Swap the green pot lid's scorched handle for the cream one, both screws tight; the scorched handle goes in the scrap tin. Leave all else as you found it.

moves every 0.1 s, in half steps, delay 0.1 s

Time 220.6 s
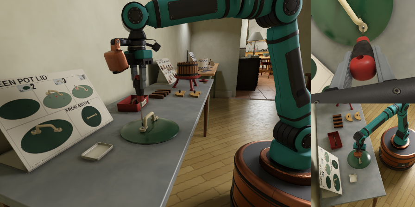C516 R485530405500600500579500439031

R502500499500378500500
R502500499500378500500
R502500500500386498500
R502510500500422498500
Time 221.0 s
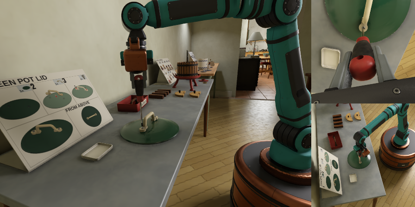C516 R485530405500600499599501515031

R502520501500470500500
R502518501500532500500
R502508501500578500500
R500506500500604500500
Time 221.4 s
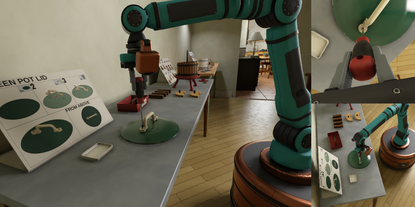C516 R485532405500600500594500534031

R502504501500610500500
R502506500500612500500
R502506500500612502500
R502504501501612502500
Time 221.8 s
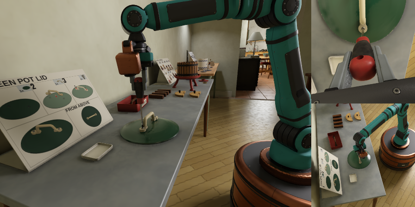C516 R485532405500600499596499473031

R503504501501612502500
R503504500500612500500
R503506500503612500500
R502504501502612501500
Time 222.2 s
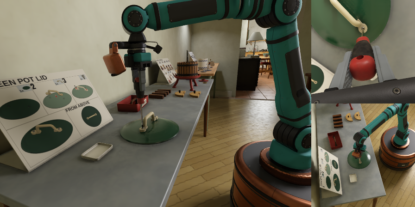C516 R485532405500600499546499411031

R502504501502604501500
R502504500500570500500
R502504500502534500500
hold
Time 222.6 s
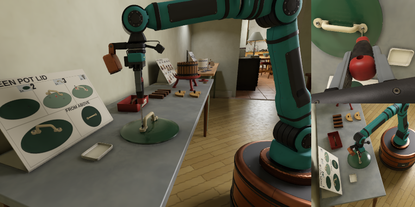C516 R485532405500600499493499400031

hold
hold
R502504502500528500500
R502504502500556500500
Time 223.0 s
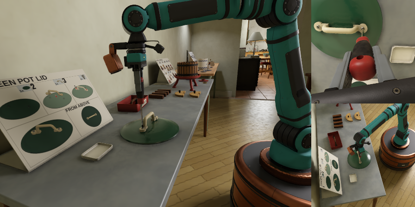C516 R485532405500600500489500401031

R502504502502576500500
R502504499502578499500
R502504499502580499500
R503504501502576499500
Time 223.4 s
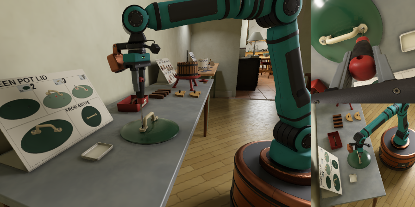C516 R485532405499600500450499413031

R503504500502552499500
R503504500501526499500
hold
hold
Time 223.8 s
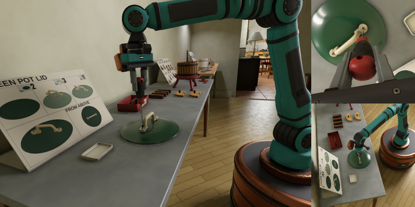C516 R485532405499600500424499435031

hold
R502504501500528500500
R502504501500548500500
R502504501501544498500
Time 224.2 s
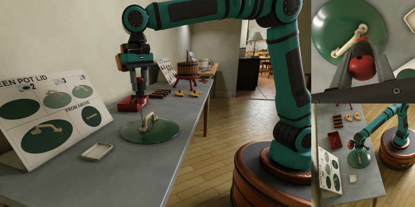C516 R485532405499600500419499442031

hold
hold
hold
R504504502500498500504
R504502502500490500500
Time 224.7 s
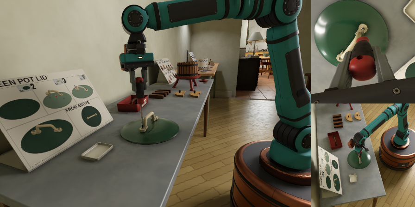C516 R485532405500600500412500452031

R504482500
R503458502503494499500
R512430512507492504500
R522422525515486509500
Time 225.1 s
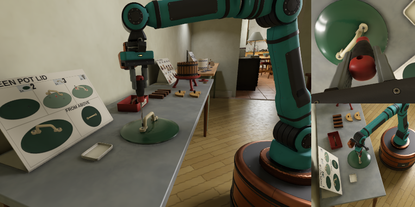C516 R486529405500600500414500448031

R543446548526478519500
R559480567533472526500
R570508584538468532500
R575518592538466535500
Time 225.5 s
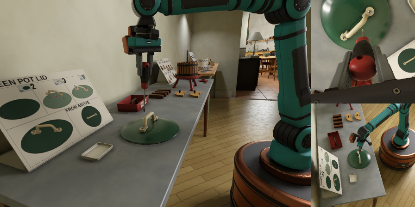C516 R493519415486598516423499436031

R577524597535466536500
R577528599531468537500
R574532600529470535500
R572534601526470535500
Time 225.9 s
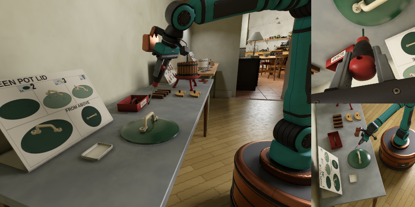C516 R505523431462588530437499422031

R569536603523472535500
R566538603519474536500
R560548601518476534500
R555558593514478531500
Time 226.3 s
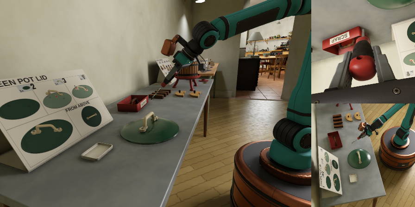C516 R519530452435569533454499411031

R540582567511484522500
R524602540506490513500
R511602517502496506500
R506582504
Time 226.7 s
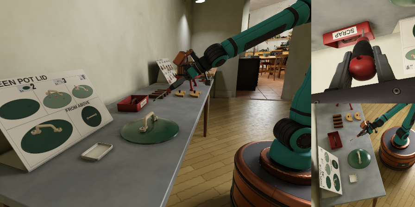C516 R525543464424558530463500407031

R504552500
R504534499
R509530496
R513538495
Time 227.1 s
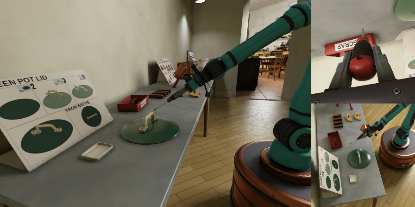C516 R526554464424558530464499407031

R519546493
R520548492
R520556492
R519560495498500494504
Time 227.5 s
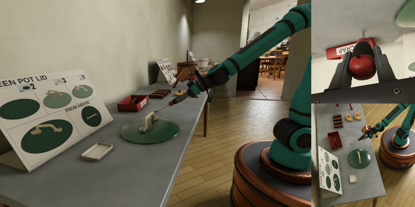C516 R529560463422555530463500407032

R516556496
R514554497
R509550496
R508546499
